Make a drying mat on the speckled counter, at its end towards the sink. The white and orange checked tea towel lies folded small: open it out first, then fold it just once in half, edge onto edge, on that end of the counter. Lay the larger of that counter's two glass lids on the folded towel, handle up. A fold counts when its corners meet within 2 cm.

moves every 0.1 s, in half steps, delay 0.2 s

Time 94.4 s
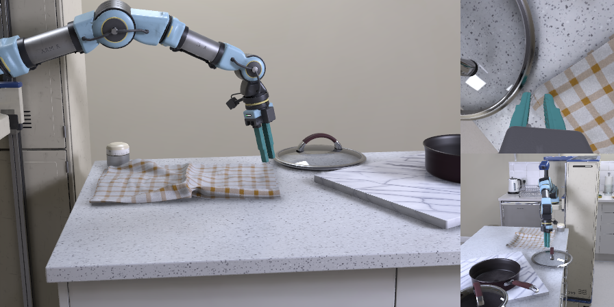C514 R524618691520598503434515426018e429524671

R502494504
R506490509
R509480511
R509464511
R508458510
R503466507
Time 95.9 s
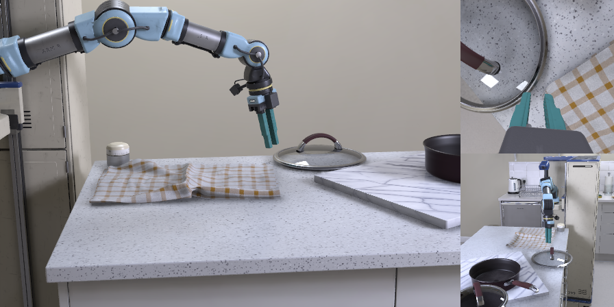C514 R528608694522598502436516425026e428524674

R529458508489478480500
R532460510489474478500
R535462512489474478500
R538464512489476478500
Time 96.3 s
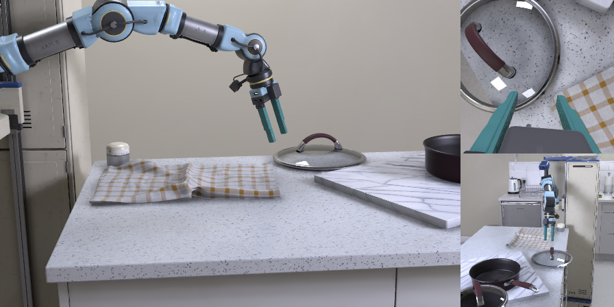C514 R533601696533594500449518416062e427519676

R540474513489476478500
R542480512489474478500
R547490513489474478500
R549494514489474478500
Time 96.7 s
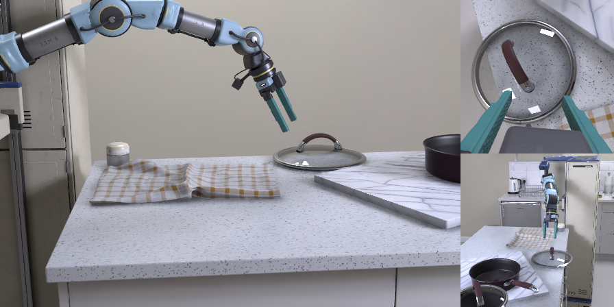C514 R542595698548588500470517406070e426519677

R550500515490476476500
R550504515488476475500
R547512516489474478500
R546514515489474478500
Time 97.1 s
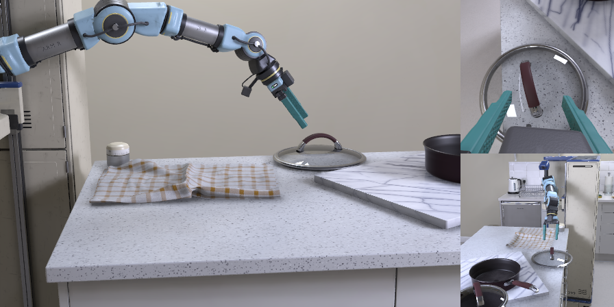C514 R553595702562578504491512401070e429525678

R544514511490478479500
R538514512491480482500
R529510508493486485500
R518506503497490491500
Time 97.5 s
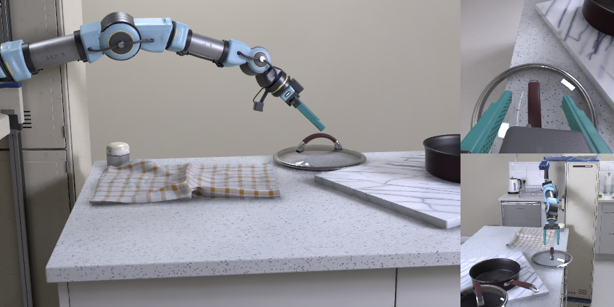C514 R563598705572569510510504401070e432537678

R507500500499496494500
hold
hold
hold
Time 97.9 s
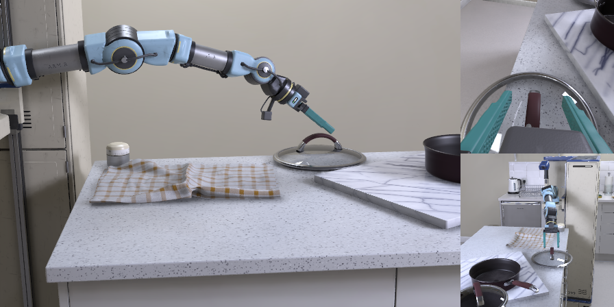C514 R566600706575564513516500401070e432540677

R499508502
R501520503
R502532501500498500500
R502538501
